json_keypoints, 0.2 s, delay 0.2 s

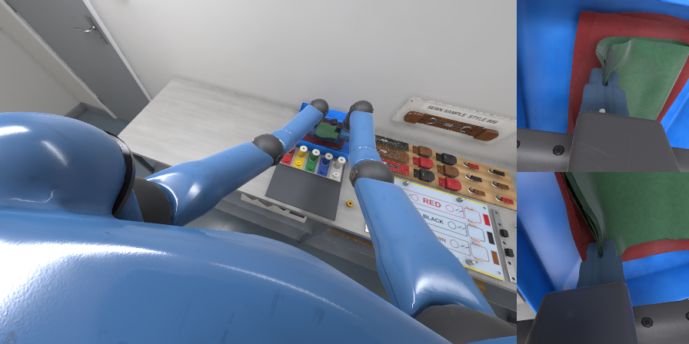R 746 -150 869, 17 0 -99, 99 0 17, 3. L 744 2 868, 32 1 -95, 95 0 32, 3. Base. Camera 91 23 1564, 44 17 -88, 36 -93 0
{"right": {"points": [725.8, -150.4, 987.6, 734.5, -149.9, 867.3, 757.2, -150.0, 871.2]}, "left": {"points": [705.6, 1.1, 982.0, 755.0, 1.7, 872.1, 733.2, 1.7, 864.7]}, "base": [0.0, 0.0, 0.000]}

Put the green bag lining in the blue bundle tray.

{"right": {"points": [722.7, -150.5, 984.0, 713.7, -150.1, 861.5, 765.2, -150.3, 868.8]}, "left": {"points": [701.3, 1.5, 977.8, 762.1, 2.2, 871.2, 712.5, 2.1, 855.6]}}
